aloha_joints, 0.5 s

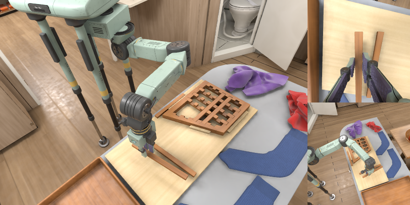R joints 12 103 83 82 79 99 96, 560 -465 80, 1 0 -100, 21 98 0, 17. Torso joints 579. Camera 783 -760 735, -33 59 -74, 91 41 -9
[0.210, 1.798, 1.441, 1.434, 1.370, 1.723, 1.675, 0.14, 0.579]

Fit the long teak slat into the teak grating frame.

[-0.115, 1.809, 1.393, 1.666, 1.319, 1.729, 1.199, 0.00, 0.579]
